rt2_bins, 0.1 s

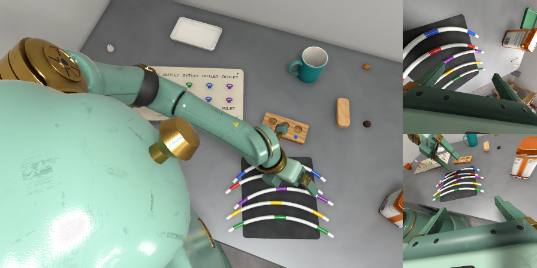R 352 -235 988, 29 78 -55, 91 -41 -9, 110. L 402 27 963, 36 -41 -84, 38 -76 53, 110. Base. Camera 123 -71 1823, 15 36 -92, 88 -47 -4

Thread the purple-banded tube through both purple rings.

0 128 128 128 128 128 128 0 131 127 129 143 116 103 0 128 128 128
